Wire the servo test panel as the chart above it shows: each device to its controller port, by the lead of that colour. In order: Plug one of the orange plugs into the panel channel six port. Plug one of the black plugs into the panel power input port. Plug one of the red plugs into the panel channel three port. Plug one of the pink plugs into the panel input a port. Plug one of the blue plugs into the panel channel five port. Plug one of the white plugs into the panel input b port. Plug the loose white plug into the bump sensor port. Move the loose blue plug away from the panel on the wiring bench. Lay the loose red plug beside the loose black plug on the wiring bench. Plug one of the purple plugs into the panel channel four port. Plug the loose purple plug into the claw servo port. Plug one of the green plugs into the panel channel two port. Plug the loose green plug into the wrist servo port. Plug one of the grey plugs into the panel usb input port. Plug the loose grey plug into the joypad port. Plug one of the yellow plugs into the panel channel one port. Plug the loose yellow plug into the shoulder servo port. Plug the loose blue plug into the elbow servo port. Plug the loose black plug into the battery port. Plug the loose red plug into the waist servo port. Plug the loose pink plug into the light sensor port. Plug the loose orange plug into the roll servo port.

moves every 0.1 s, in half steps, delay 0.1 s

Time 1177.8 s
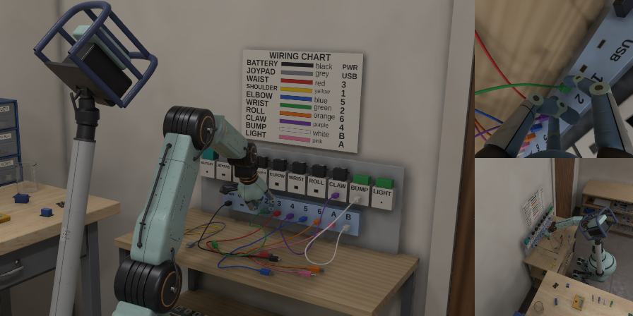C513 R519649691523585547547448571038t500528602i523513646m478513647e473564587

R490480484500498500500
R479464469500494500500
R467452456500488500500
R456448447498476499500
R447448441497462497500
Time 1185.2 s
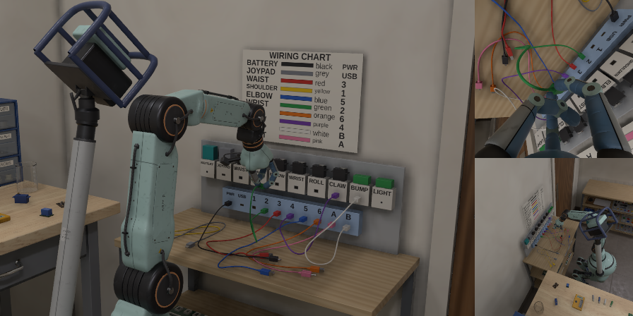C513 R522616655521590539543456578019t500528601i512502642m489502642e459554560

R511490499497510500500
hold
hold
hold
hold
R500500503498500493500
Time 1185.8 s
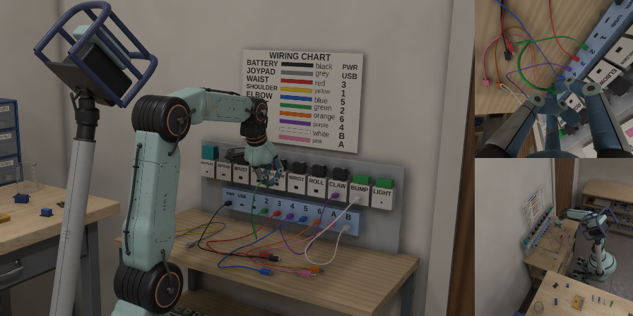C513 R524615655523590537547457577018t500528601i512502642m489502642e460554561

R502500507495500485500
R504502511487500473500
R505502515481498460500
R507502519480498453500
R507504522479496450500
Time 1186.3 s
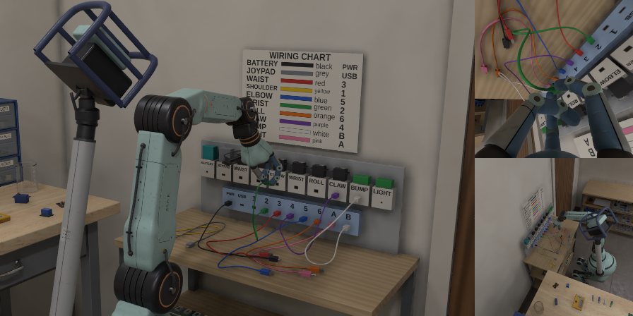C513 R525615658544585528535455582019t500528601i512502642m489502642e462555562

R510504522478496449500
R510502522478494449500
R509504521478494449500
R510504519475494449500
R511504520475492449500
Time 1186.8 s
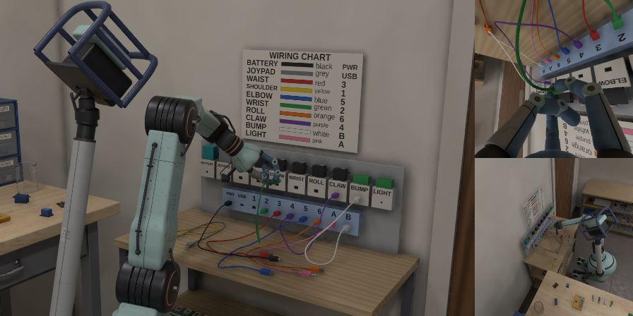C513 R528615663578560516511462592018t500528601i512503642m489502642e465557572

R511504520475492449500
R513504519474492451500
R513504519472492452500
R513506519474492454500
R514508523476492458500
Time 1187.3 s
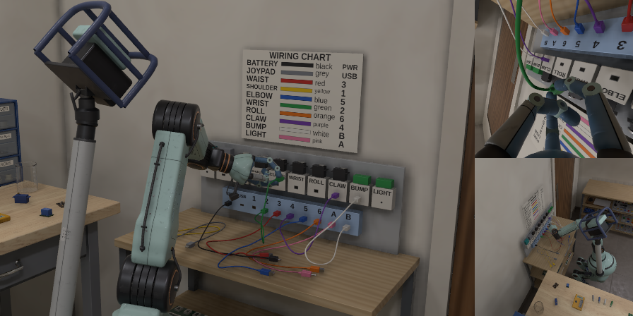C513 R532615669597523513491485598019t500528601i512503642m489502642e466562586

R517512526484494470500
R519516527490496481500
R517514523
R511510518497500497500
R506506508
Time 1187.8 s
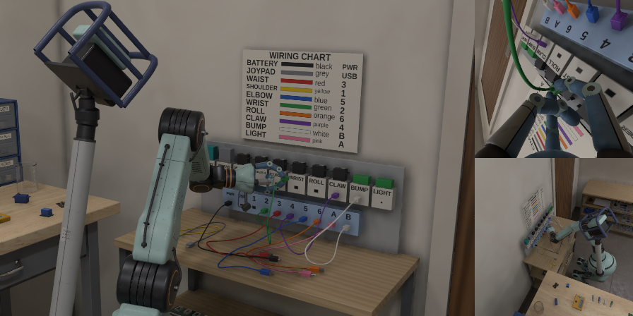C513 R536618676599504515485498599019t500528601i512503642m489502642e468567595

R503502503
hold
hold
hold
R504508501500498500500
R509518502498496499500
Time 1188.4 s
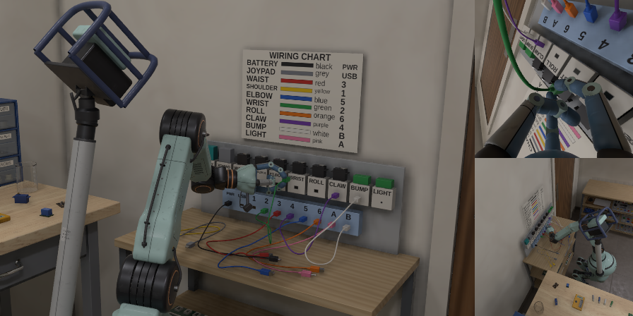C513 R537619677599504515485499599019t500528601i512503642m489502642e468568596

R513524503497496500500
R515526505497494500500
R513526503498494499500
R513526503498494499500
R512518508497496500500
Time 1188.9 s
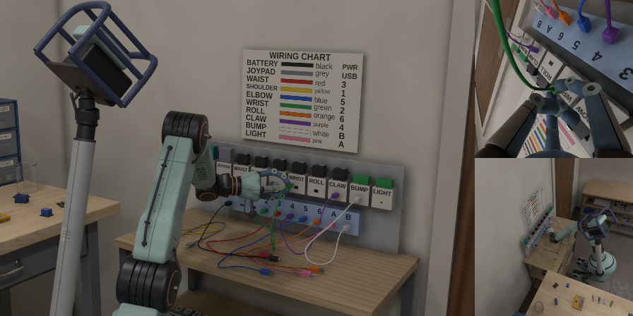C513 R541625678598503520480501598019t500528601i512503642m489502642e470569599

R509508511
R508502512
R510502513
R509500511
R506500508
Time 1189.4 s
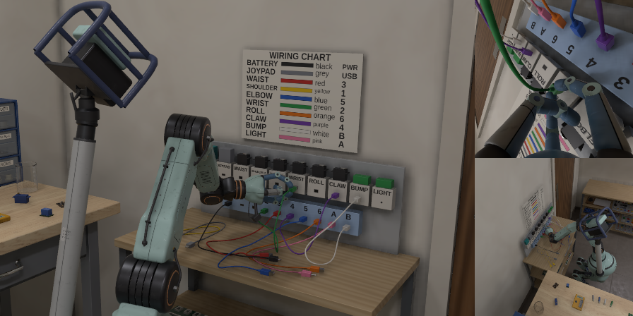C513 R543627681598504521479502598018t500528601i512502641m489501641e471571601

R506500508
hold
hold
hold
R503502503491500492500
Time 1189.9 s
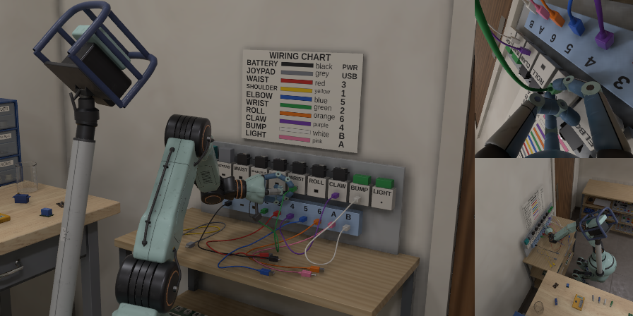C513 R543627681598504521479502598018t500528601i512500641m489499640e471571601

R502502501482500484500
R503502503486498480500
R503502503496498480500
R502502501510500495500
R503500500519500514500
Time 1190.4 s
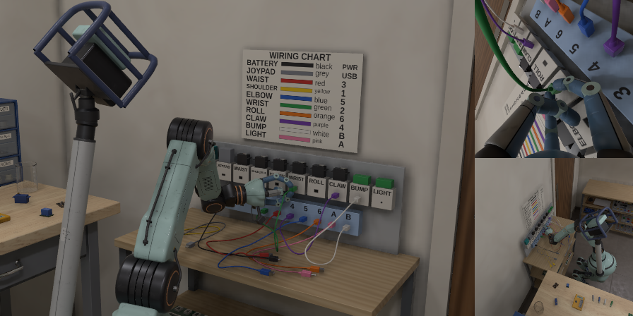C513 R543627681597493521479510597018t500528601i512500641m489499641e472574604

R503496500519500527500
R503496503512500529500
R502498504502500513500
R502500504495500496500
R505502504494500492500
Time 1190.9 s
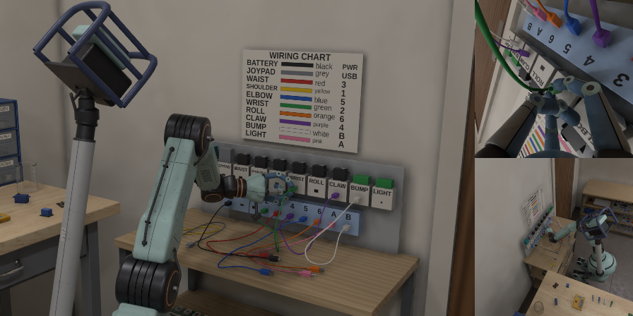C513 R543627681598505521479500598018t500528601i512500641m489499641e471571601

hold
hold
R502500504505500507500
R503500505505500510500
R506502505497500497500
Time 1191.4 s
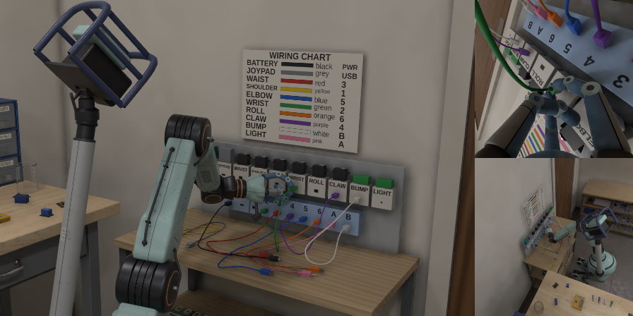C513 R543627682598506521479499598018t500528601i512500641m489499641e471571601

R505504507489500485500
R503502505494500492500
R503500503505498504500
R503500500
R501500498502500504500
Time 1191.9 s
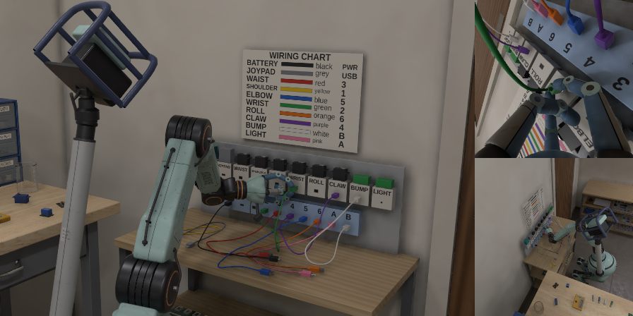C513 R544627682598503522478502598018t500528601i512500641m489499641e471572602

hold
hold
Rt500500501i501503498m498503500
Ri507505499m493505499
Rt500500502i507505499m493505499
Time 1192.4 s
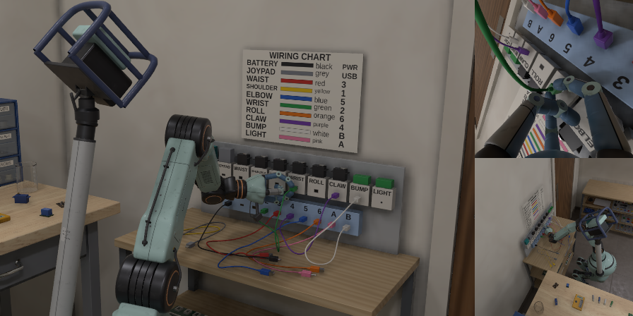C513 R544627682598504522478502598020t500528601i513501641m488500641e471572601

Ri507505498m493505498
Ri509507502m490508503
Rt500500498i504506505m495507505
Ri498503504m501504504
Ri495501503m503502503
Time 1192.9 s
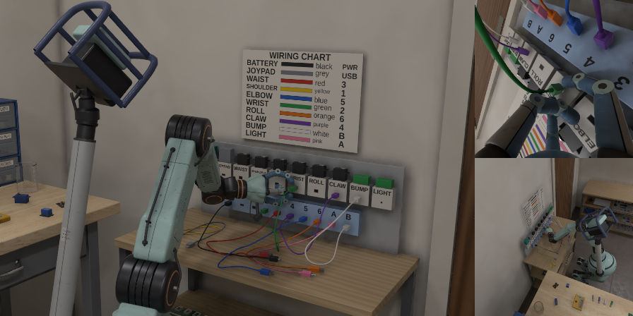C513 R544627682598504522478502598036t500528601i523510643m477510644e471572601

Ri497501503m503501503
hold
Rt500500501
hold
R500500497t500500502
R492500488
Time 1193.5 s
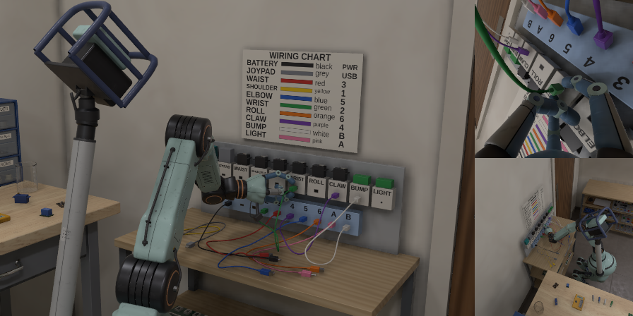C513 R544627682598504522478502598034t500528602i520511646m480511647e471571601

R486500480502502501500
R487498481508504512500
R494498489516504524500
R497498495521504531500
R500496497522506535500
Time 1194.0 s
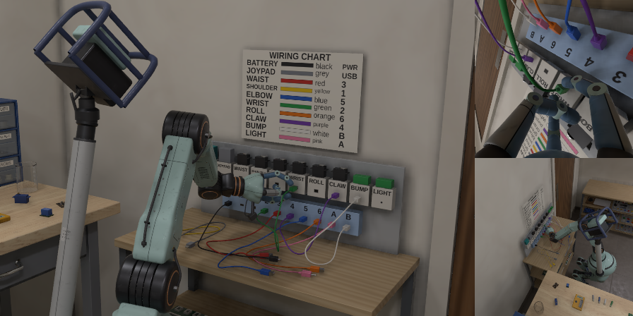C513 R541628678597517520482489598033t500528603i520511646m480511647e470567595

R501496498523506538500
R503496500523506541500
R503496500523506541500
R501496498521506540500
R501496498521504540500
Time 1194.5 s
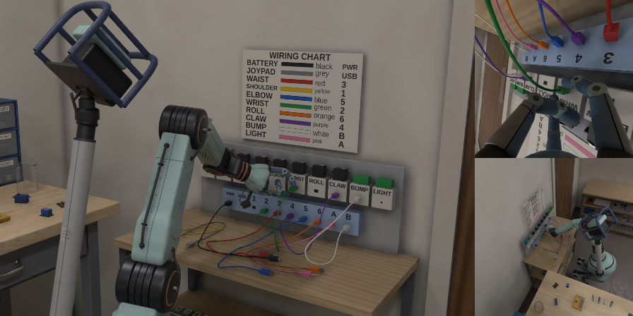C513 R541628678586547521497464593033t500528603i520511646m480511647e469563587

R501496498521504540500
R501496498521504540500
R501496498520504541500
R503496497520504541500
R503498497520504541500
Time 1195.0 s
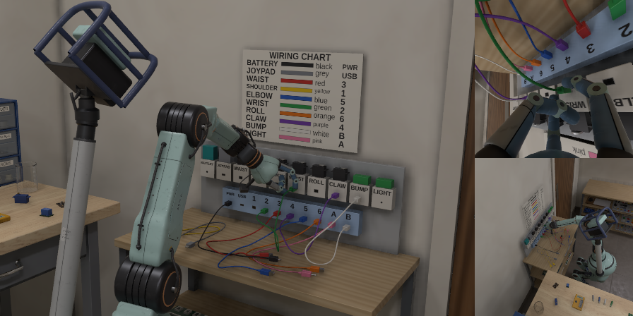C513 R541627677564571529517450585033t500528603i520511646m480511647e470561581

R504498498520504541500
R504498498520502541500
R503498497520502541500
R503498497519502540500
R503500500516500537500
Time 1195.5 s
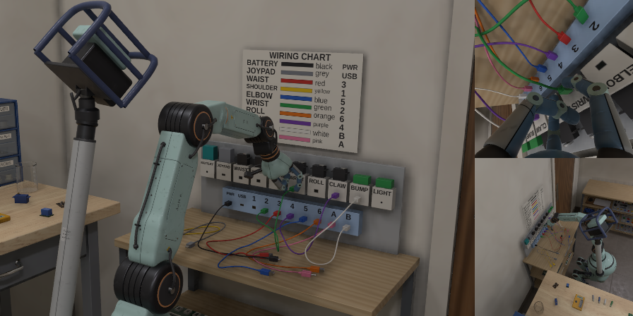C513 R541627677535584542540446574033t500528603i520511646m480511647e472561580

R503498500515500532500
R501498498510500519500
hold
hold
hold
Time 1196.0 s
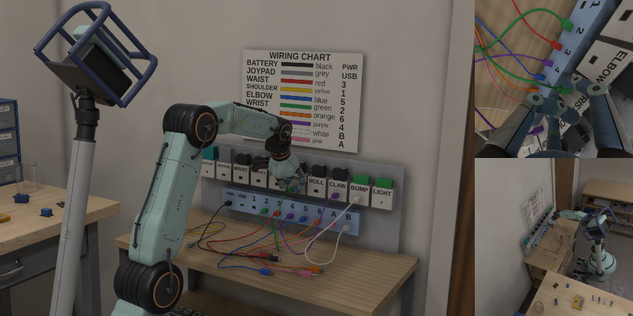C513 R542627677522585548548448571033t500528603i520511646m480511647e474561580

hold
R497502500
hold
R497502500
R499502502502500501500
R500500500
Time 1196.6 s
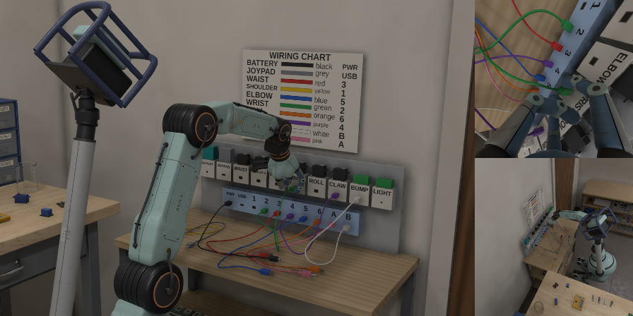C513 R541627677522585548548448571033t500528603i520511646m480511647e474561580

hold
Ri492495501m509495500
hold
Ri491495500m509495500
hold
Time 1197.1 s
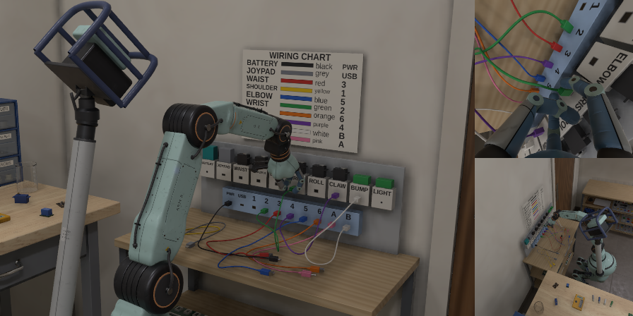C513 R541627677522585548548448570024t500528603i514508648m487508647e474561580

hold
hold
hold
hold
Rt500500499
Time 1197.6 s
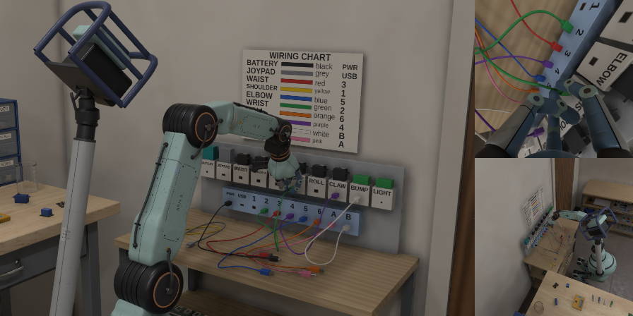C513 R541627677522585548548448570019t500528603i510506647m490506647e474561580

Rt500500498
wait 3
R502500504t500500501
R505498507
R508498509t500500502
R509500511t500500501
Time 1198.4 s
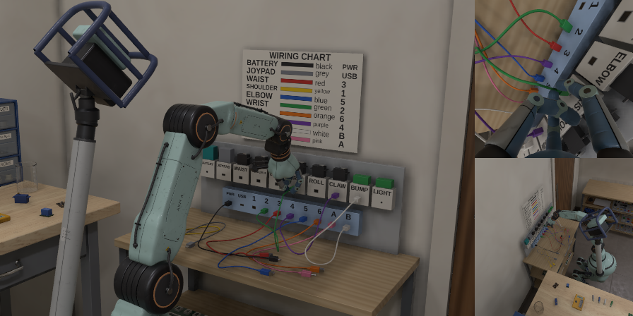C513 R542627678522585548548448571018t500528602i511505647m490504647e475562581

R512498513i499502500m500505500
R513496516t500500499i498506501m500510501
R511498518t500500498i497511501m500516502
R511498518i497516502m497519504
R510500516i499517503m496520505
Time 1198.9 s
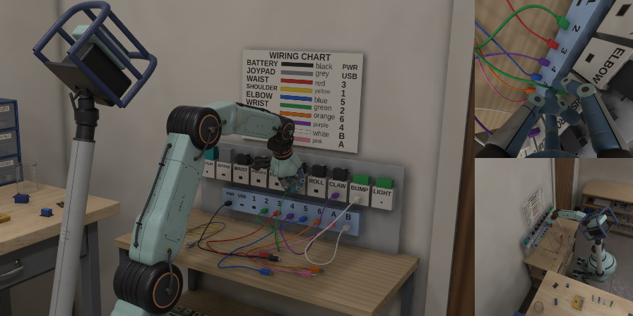C513 R543627680521585547548448571017t500528601i510501645m489501645e477563583

R510498516i502519504m496520505
R510500516
R510502513
R503500505
R497498495
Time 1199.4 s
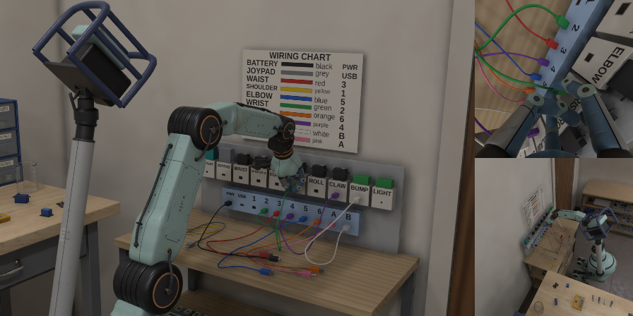C513 R543626680521586547548449571017t500528600i510502645m489501645e477563584

R492494488
R492492485501500498500
R495494490i498489497m504495498
Ri495480494m507486496
Ri498486497m505487497
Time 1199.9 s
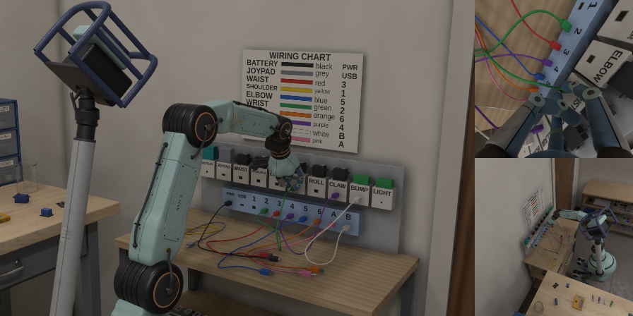C513 R541625677522585548548448571021t500528600i511507647m489508647e474561580

Ri499498499m501497499
Rt500500501i509509502m491507501
Ri507508500m493506499
Rt500500502i508507500m492506500
Ri509506500m491506500
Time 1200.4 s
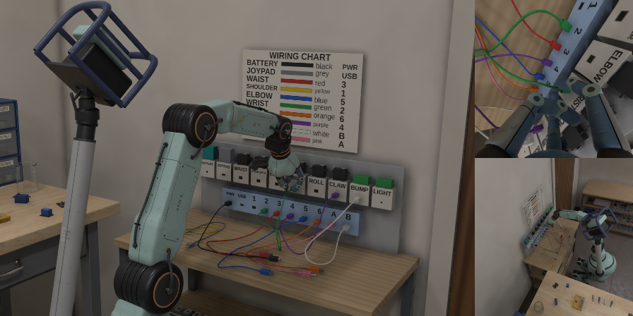C513 R541625677522585548548448571026t500528601i515508646m486508646e474561580

Ri507504501
Rt500500499m494503501
Rt500499498
hold
Rt500500499
hold
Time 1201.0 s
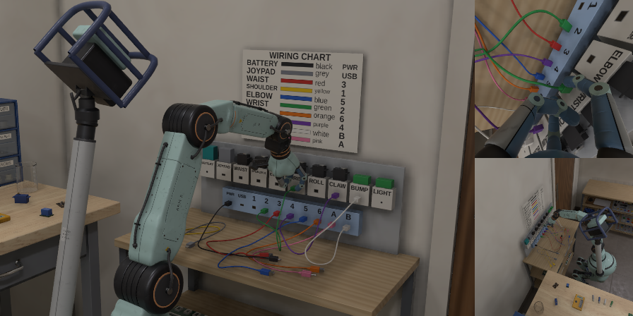C513 R541625677522585548548448571038t500528601i522513647m477513647e474561580

Rt500500501
Rt500500501
Rt500500502
R498498499
R497490492
R490482484
R481474473500494500500
R472472468500486500500
R464482474498474499500
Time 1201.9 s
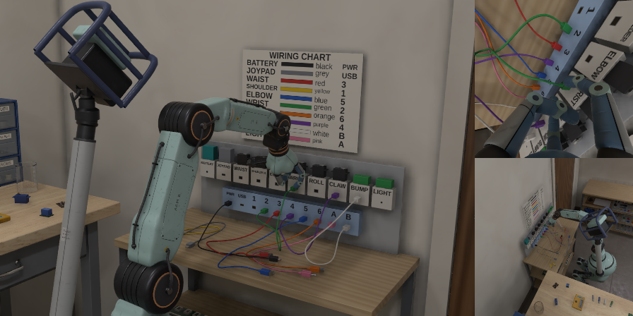C513 R538621672521585549545448572038t500528603i522513647m477513647e470558574

R461498484498460499500
R458510493500452500500
R457514495500450500500
R457516495500448500500
R456516496500446500500
